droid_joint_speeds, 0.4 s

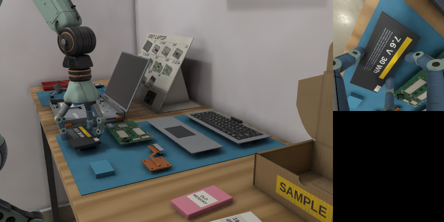R joints 46 17 119 12 38 -60, 265 -295 32, 0 1 -100, 100 7 0, 76, tips 0 -57 146, 33 23 146, -33 23 146. Torso joints 210. Base. Camera 99 -1183 345, 41 87 -28, 90 -43 -2

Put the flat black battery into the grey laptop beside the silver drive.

[-0.32, -0.33, 0.24, -0.09, 0.05, 0.46, 0.57, 0.000, 0.000, 0.000, 0.001, -0.002, 0.000, -0.005, -0.001, 0.000, 0.000, 0.000, 0.000, 0.000]
